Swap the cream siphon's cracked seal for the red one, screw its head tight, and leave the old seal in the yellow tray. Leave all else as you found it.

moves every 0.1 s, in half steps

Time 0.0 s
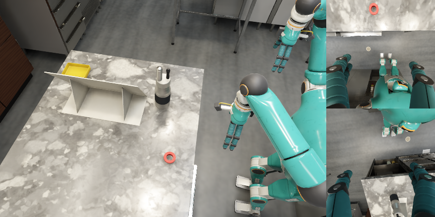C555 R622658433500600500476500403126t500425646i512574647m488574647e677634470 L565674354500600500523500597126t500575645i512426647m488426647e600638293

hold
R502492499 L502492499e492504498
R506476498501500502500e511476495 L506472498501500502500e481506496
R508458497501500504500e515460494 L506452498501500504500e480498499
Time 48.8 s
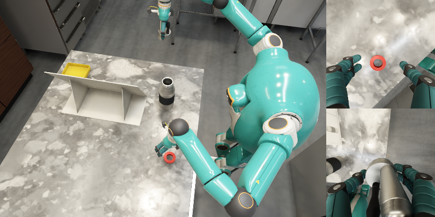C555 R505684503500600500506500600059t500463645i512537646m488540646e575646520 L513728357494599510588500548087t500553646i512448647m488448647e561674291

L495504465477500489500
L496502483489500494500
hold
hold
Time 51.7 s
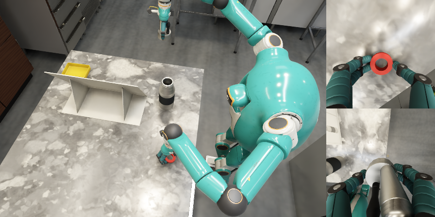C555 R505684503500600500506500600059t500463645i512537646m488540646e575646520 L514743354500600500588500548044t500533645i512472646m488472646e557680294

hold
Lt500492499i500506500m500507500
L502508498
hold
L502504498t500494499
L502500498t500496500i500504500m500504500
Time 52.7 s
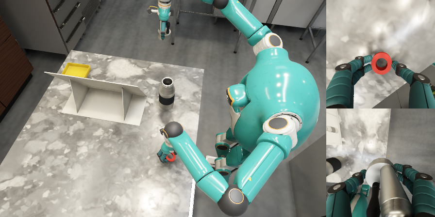C555 R505684503500600500506500600059t500463645i512537646m488540646e575646520 L514739354500600500588500548041t500532645i512474647m488474647e558678294

L500482500t500499500
L500494500t500499500
Li500501499
Lm500501499
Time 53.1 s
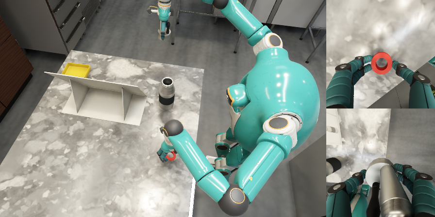C555 R505684503500600500506500600059t500463645i512537646m488540646e575646520 L514736354500600500588500548042t500533646i512474647m488474647e558677294

hold
L500502500t500499500
Lm500501500
Li500501500
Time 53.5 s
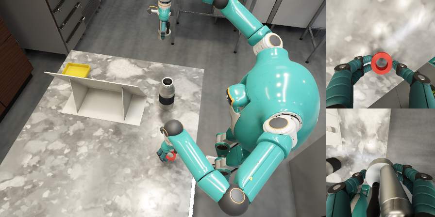C555 R505684503500600500506500600059t500463645i512537646m488540646e575646520 L514736354500600500588500548043t500534646i512473646m488473646e558677294

L501496506
L500486516
L500472532
L499454552
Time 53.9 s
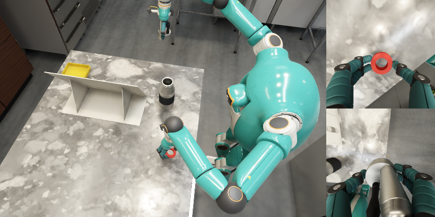C555 R505684503500600500506500600059t500463645i512537646m488540646e575646520 L514733358500600500588500548043t500534646i512473647m488473647e555676296

L497442568
L496436576
L498436578
L497434580e457470567
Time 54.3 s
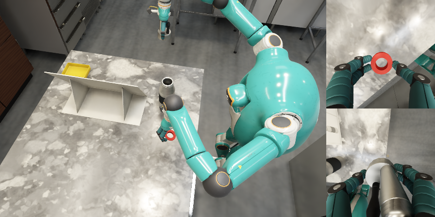C555 R505684503500600500506500600059t500463645i512537646m488540646e575646520 L513719374500600500588500548043t500534646i512473647m488473647e546673308

L499434581e462462572
L499434581e470448571
L497432580e476442573
L498434578e482440574
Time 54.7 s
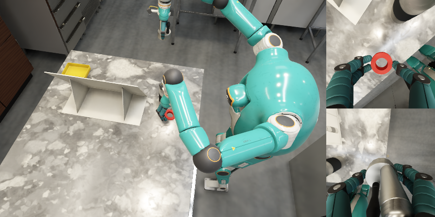C555 R505684503500600500506500600059t500463645i512537646m488540646e575646520 L512705392500600499588500548043t500534646i512473647m488473647e538663324

L498434578e490442577
L497432580e498436578
L499438583e499444583
L499452583e498462587
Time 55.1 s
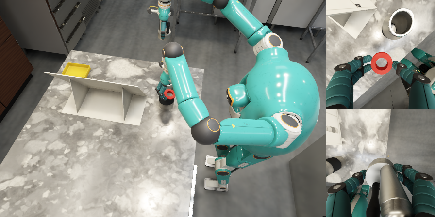C555 R505684503500600500506500600059t500463645i512537646m488540646e575646520 L511691409500600500588500548043t500534646i512473647m488473647e537650342

L496466588e506462590
L496482590e512470590
L498494578
L499498554
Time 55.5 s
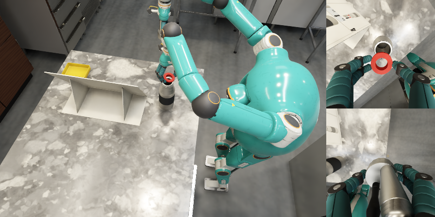C555 R505684503499600500506500600059t500463645i512537646m488540646e575646520 L511685428500600499588500548043t500534646i512473647m488473647e539644361

L500502528
L501500510
hold
hold
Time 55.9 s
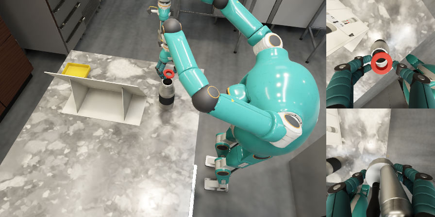C555 R505684503500600500506500600059t500463645i512537646m488540646e575646520 L511686432500600500588500548043t500534646i512473647m488473647e539644365

hold
hold
L498508498
L496518497
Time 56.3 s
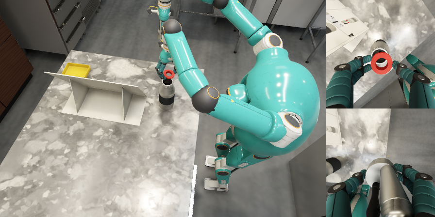C555 R505684503500600500506500600059t500463645i512537646m488540646e575646520 L510687432500600500588500548043t500534646i512473647m488473647e539644365

L495530495
L495538493
L497534496
L498526498502498498500
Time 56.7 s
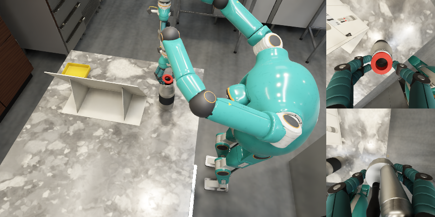C555 R505684503500600500506500600059t500463645i512537646m488540646e575646520 L509694431500600500588500548043t500534646i512473647m488473647e537648363

L500518500
L500514500500500500500
L500510500
L500508500
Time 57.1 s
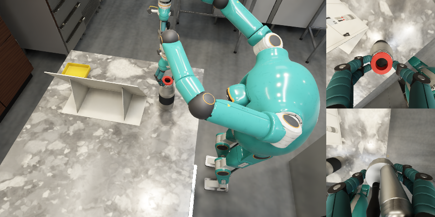C555 R505684503500600500506500600059t500463645i512537646m488540646e575646520 L509696431500600500587500548044t500534646i512473647m488473647e537650362

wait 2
L500504500i500501500m500501500
Lt500499500
L500502500t500501500i500499500m500499500
L500502500502500502500t500502500i500498500m500498500
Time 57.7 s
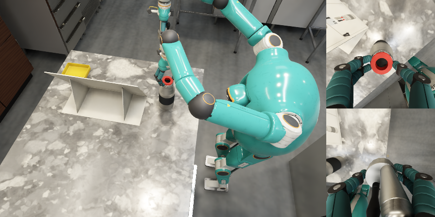C555 R505684503500600500506500600059t500463645i512537646m488540646e575646520 L509696431500600501588500548045t500535646i512472647m488472647e537650362

L500500500504500503500t500504500i500496500m500496500
L500498498506500503500t500505500i500495500m500495500
L501498496509500505500t500513500i500485500m500484500
L503502494515500508500t500518500i500479500m500479500
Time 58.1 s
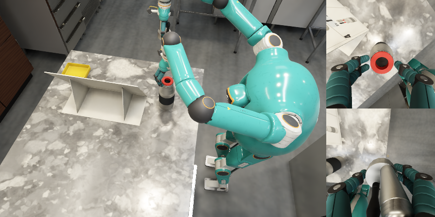C555 R505684504500600500506500600059t500463645i512537646m488540646e575646520 L509696431497600506588500548062t500543646i512464647m488463647e536650359

L507514491524500513500t500517500i500479500m500479500
L508524487534500519500t500509499
L508528485538500521500m500493499
L510528485539500521500
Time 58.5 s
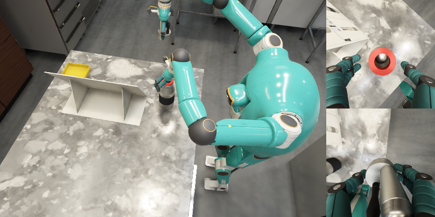C555 R505684503500600500506500600059t500463645i512537646m488540646e575646520 L511701429482594531588501548092t500555645i512447647m488446647e536654341

L510528487540500519500
L510530487540500519500
L507534491538502519500
L503540492538502521500
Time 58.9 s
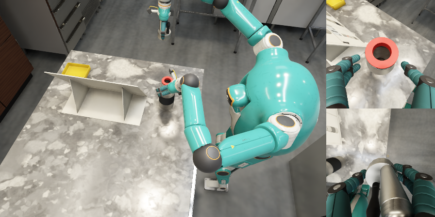C555 R505684503500600500506500600059t500463645i512537646m488540646e575646520 L512708427469577556588500548092t500555645i512446647m488445646e539664322

L500548498539500521500
L499552504540500519500
L497554506538500519500
L495554507539500521500
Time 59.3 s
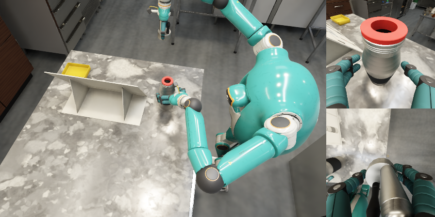C555 R505684503500600500506500600059t500463645i512537646m488540646e575646520 L512719428459552575588500548092t500555645i512446647m488445646e543682311

L495554509539500521500
L495550507536500521500e550644487
L496538503526500516500e549622494
L496524501515498510500e538582499
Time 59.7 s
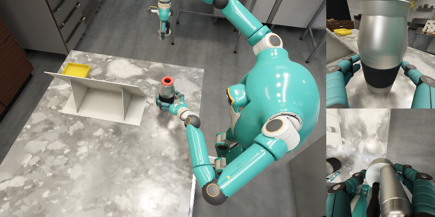C555 R505684503500600500506500600059t500463645i512537646m488540646e575646520 L511728430455529584588500547092t500555645i512446647m488445646e553710308

L498512502507498505500
L498504500
hold
hold
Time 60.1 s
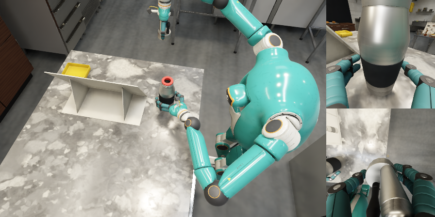C555 R505684503500600500506500600059t500463645i512537646m488540646e575646520 L511729430454526585588500548092t500555645i512446647m488445646e555715308

hold
R502498488500490500500 Lt500491500i500503500m500505500
R504498472500478500500 Li500504500e504510501
R505498450500462500500 Lm500506500
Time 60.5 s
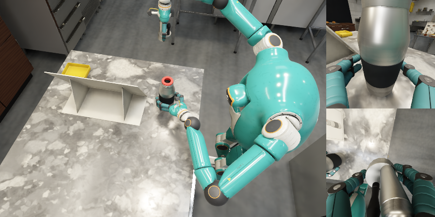C555 R505684499500600500494500600059t500463645i512537646m488540646e575646519 L511729430454526585588500548082t500549645i512449647m488449646e556716308

R505498432502446500500 Lt500499500i500504500m500506500e506512501
R507496420502436500500 Lt500505500i500504500m500505500
R507498414500432500500 Li500504500m500506500e506512503
R507500414500432500500 Li500504500m500505500
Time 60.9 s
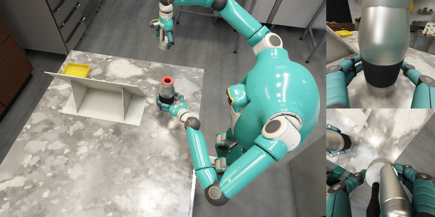C555 R507684482500600500448500586059t500463645i512537646m488540646e572645515 L511729430454526585588500548081t500552645i512453647m488455646e557718308

R507500414500430500500 Li500504500m500505500e506512503
R510498413500430500500 Li500505500m500505500
R510498413500430500500 Li500505500m500501500e508512503
R507498414500432500500 Li500505500
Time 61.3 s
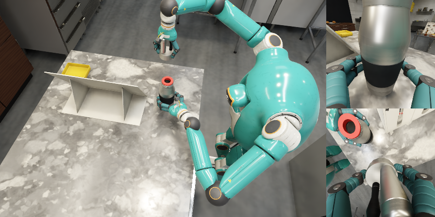C555 R508684463499600500412500547059t500463645i512537646m488540646e567646508 L511729430454527585588500548079t500553645i512457647m488457646e558720309

R507498416500432500500 Lt500494500i500502500m500503500
R507500414500432500500 Lt500482499i500510499m500511499
R507500416500434500500 Lt500469496i500520497m500521497
R506502422500440500500 Lt500462492i500528494m500529494
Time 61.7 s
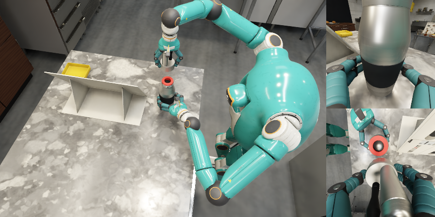C555 R510684446500600500400500504059t500463645i512537646m488540646e561646497 L511729430454526585588500548072t500548645i512458647m488458646e558721309

R505508432500452502500 Li500528494
R505518448500472502500 Lt500462492i500531494m500532494
R505524464 Lt500463492
R503520478 Li500531493
